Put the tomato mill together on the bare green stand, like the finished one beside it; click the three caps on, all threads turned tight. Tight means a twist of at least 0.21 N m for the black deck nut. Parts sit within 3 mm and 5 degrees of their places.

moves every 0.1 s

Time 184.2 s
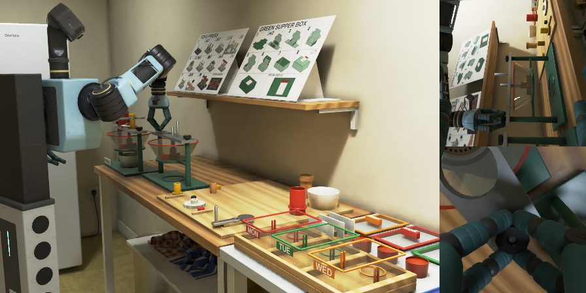C509 R435561744500600500401500517000t519493630i519507629m481507630r481492629e446496669 L339575712588496452504600500112t519566631i519434631m481434631r481566631e256519702

R500499500500573499500i500499499m500498499r500500501
R500499499500573500500t500499500i500500501m500499500r500499500
R500499499500567500500i500501500m500500501r500499500
R500499499500561500500m500501500r500498500
R500500498500549500500t500499501i500502501r500498501e479487502
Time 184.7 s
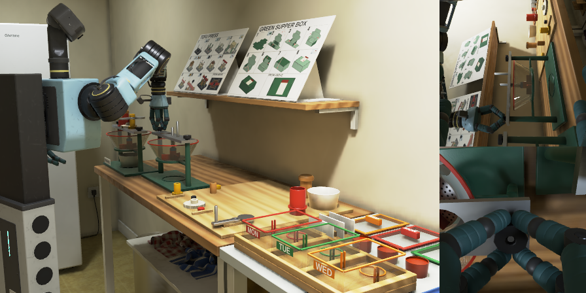C509 R435561744500600500462500592000t519491630i519507629m481507630r481491630e441492669 L339575712588496452504600500112t519566631i519434631m481434631r481566631e256519703

R500499498500531500500t499497500i500506501m500505500r500496501
Rt499493500i500510501m500509501r500492501
R500499498501504500500t500491500i500511501m500510501r500491501
Rm500508501r500492501
Rr500494501
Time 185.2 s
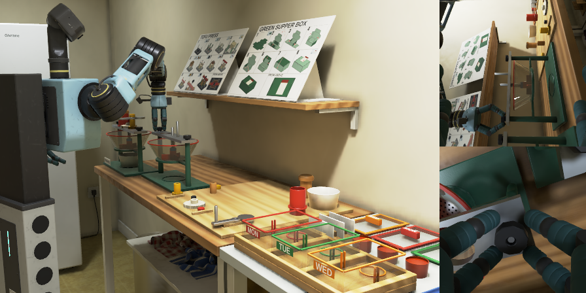C509 R435561744500600500481500598020t519482631i519518631m481518631r481482631e437489669 L339575712588496452504600500112t519566631i519434631m481434631r481566631e256519702

R500499499500500500500r500498500
hold
R500500499
hold
hold
hold
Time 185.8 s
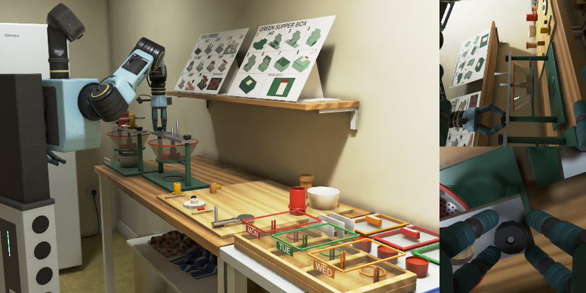C509 R435561744500600500481500598022t519481631i519519631m481519631r481481631e437489669 L339575712588496452504600500112t519566631i519434631m481434631r481566631e256519702

R500499498500476500500
R500499498500451500500e513510500
R500499499500433500500
R501500499500428500500
R501499499500427500500
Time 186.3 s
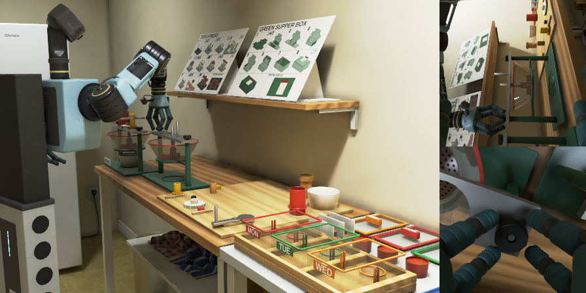C509 R435561744500600500418500557022t519481631i519519631m481519631r481481631e441492669 L339575712588496452504600500112t519566631i519434631m481434631r481566631e256519702

R500499498500427500500
R500499498500427500500
R499500498500427500500
R500500498500427501500
R500500498500427500500
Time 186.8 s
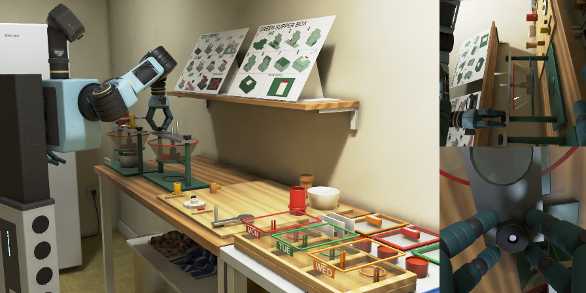C509 R435561744500600500412500453022t519481631i519519631m481519631r481481631e446497669 L339575712588496452504600500112t519566631i519434631m481434631r481566631e256519702

R500499499500427500500
R500499499500427500500e504507501
R500499499500427501500
R500499498500427500500
R500500498500427500500
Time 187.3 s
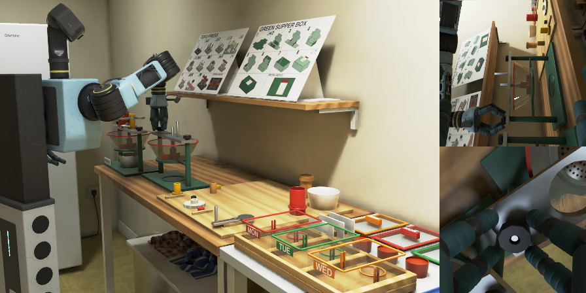C509 R435561744500600500502500400022t519481631i519519631m481519631r481481631e449501669 L339575712588496452504600500112t519566631i519434631m481434631r481566631e256519702

R500500498501427500500
R500499498500427501500
R500499498500427501500
R500499499500427500500
R500500499500427500500e501505501
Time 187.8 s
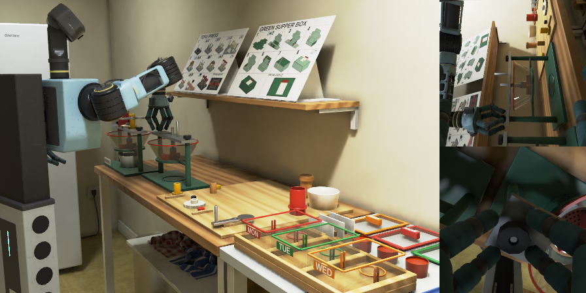C509 R435561744500600500590500456022t519481631i519519631m481519631r481481631e452505669 L339575712588496452504600500112t519566631i519434631m481434631r481566631e256519702

R500500498500427500500
R500499498500427500500
R500499498500427501500
R501499499500427501500
R500500499500427501500
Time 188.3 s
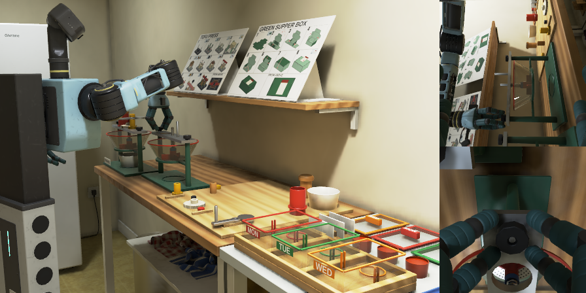C509 R435561744500600500581500559022t519481631i519519631m481519631r481481631e453507669 L339575712588496452504600500112t519566631i519434631m481434631r481566631e256519702

R500500498500427500500
R500499498500427500500
R500499498500431500500t500504500i500495500m500495500r500504500
R501499498500452500500
R500500499500475500500t500504500i500495500m500495500r500504500
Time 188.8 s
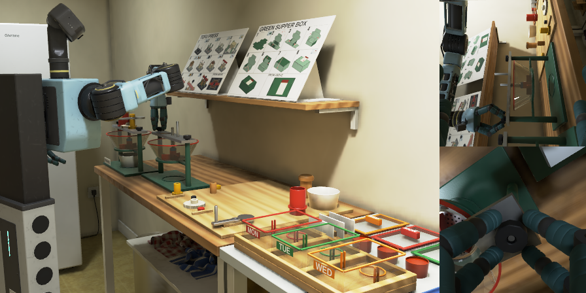C509 R435561744500600500500500600015t519484631i519515631m481515631r481484631e454510670 L339575712588496452504600500112t519566631i519434631m481434631r481566631e256519702

R500500499t500504500i500495500m500495500r500504500
Rt500504500i500496500m500496500r500504500
R500499498t500504500r500504500
Rt500505498i500491496m500490496r500509496
Rt500510495i500482491m500482491r500518491
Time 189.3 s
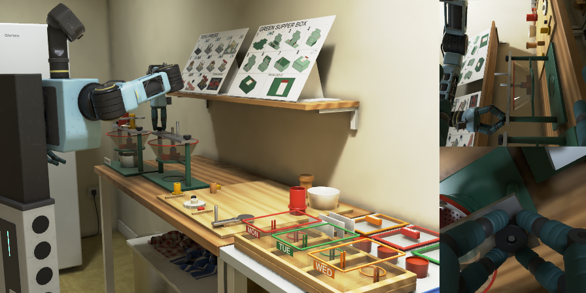C509 R435561744500600500496500600003t519490630i519509630m481508630r481489630e454510670 L339575712588496452504600500112t519566631i519434631m481434631r481566631e256519702

R500499499500504500500t500508496i500485493m500486493r500515493
R500499498500524500500i500488494m500488494e498495500
R500498498501547500500t499506497i500491495
R500499498501565500500t499508497i500489495m500487494r500512495
R500499498501571500500t499510496i500487494m500485493r500514494
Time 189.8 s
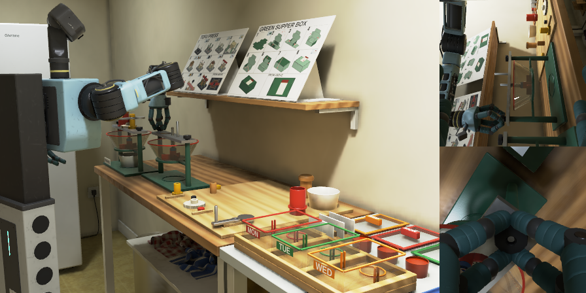C509 R435561744500600500549500587000t519492629i519505628m481506629r481493629e453509669 L339575712588496452504600500112t519566631i519434631m481434631r481566631e256519702

R499498498500573500500t500511495i500485492m500483491r500516492
R499499499500573500500
R499499499500573500500t500509496i500486493m500484491r500514493e495492501
R499499499501573500500t499507497i500487494m500487493r500513494
R499499499501573500500t499506498i500489495m500488494r500511495
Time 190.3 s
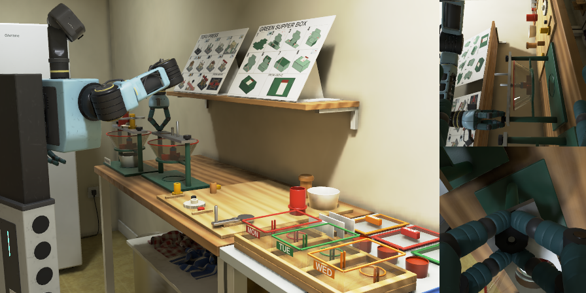C509 R435561744500600500600500497000t519492629i519505629m481506629r481493629e452506669 L339575712588496452504600500112t519566631i519434631m481434631r481566631e256519702

R499499500500574500500i500490496m500489495r500510496
R499499500500574500500t500505498i500491496m500490495r500508496
R499499500500573500500t500504498i500492496m500491496r500507497
R499499500500573499500t500502499i500494497m500493497r500505498e494491500
R500499500500573499500t500501500i500496498m500495498r500503499
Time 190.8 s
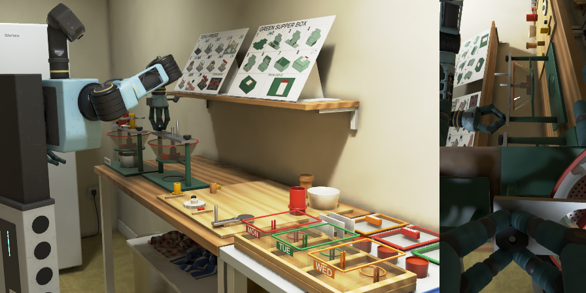C509 R435561744500600500543500410000t519492629i519506629m481507630r481493629e451503669 L339575712588496452504600500112t519566631i519434631m481434631r481566631e256519702

R500499500500573499500r500502499
R500499500501573500500i500497499m500496499
R500500500500573500500t499500500i500497499r500501500e492490500
R500500500500573500500i500498499m500498499r500499500
R500500500500574500500t499499500i500499500r500498501
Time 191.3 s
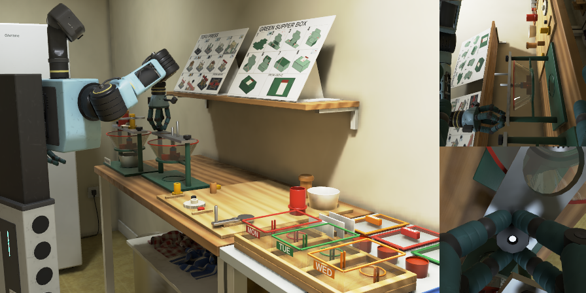C509 R435561744500600500440500420000t519492630i519507630m481508630r481492629e448499669 L339575712588496452504600500112t519566631i519434631m481434631r481566631e256519703

R500500500500574499500t500499500i499500500m500499499
R500500500500573500500t500499500r500498501
R500500500500573500500i500499499m500498499r500499500
R500500500500573500500t500502500i500497499m500497499r500503499
R500500499500573499500t500503499i500495498m500495498r500504498
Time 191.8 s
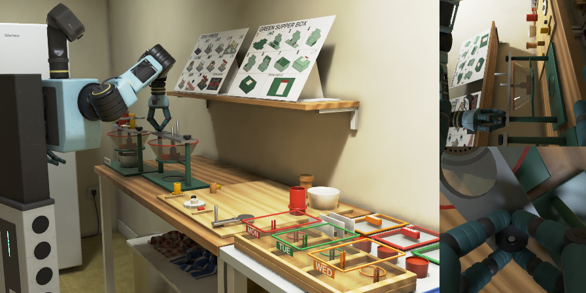C509 R435561744500600500402500517000t519491630i519507630m481507630r481492630e445495669 L339575712588496452504600500112t519566631i519434631m481434631r481566631e256519702

R500500499500573500500t500504499i500494498m500494498r500506498e487489501
R500499499500573500500i500496498m500495498r500505498
R500499499500573500500t499502499i500498499m500497499r500503499
R500500499500569500500t500501499r500502499e481488502
R500500499500549500500t500501500i500499500m500499500r500501500
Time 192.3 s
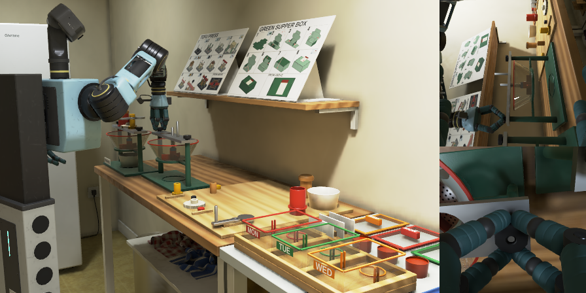C509 R435561744500600500467500595000t519491630i519506629m481506630r481492630e439491669 L339575712588496452504600500112t519566631i519434631m481434631r481566631e256519702

R500499499500526500500t500499500i500501500m500501500r500499500
Rt500497500i500503500m500503500r500497500
Rt500495500i500505500m500505500r500495500
R500500498t500491501i500512501m500512501r500490501
Rt499491501i500514502m500513501r500488501
